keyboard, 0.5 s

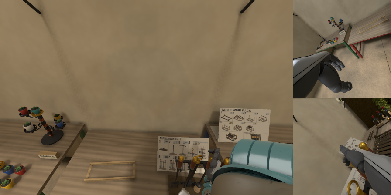R 329 634 417, -30 1 96, 96 0 30, 0, tips 64 95 80, 23 80 105, 5 84 111. L -373 722 -299, 0 100 0, 65 0 -76, 49, tips 15 -15 124, 21 -79 126, 4 -79 125. Base. Head -41 33. Camera 1705, 0 54 84, 100 0 0

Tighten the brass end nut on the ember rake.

R> d14 r52 s10 q10
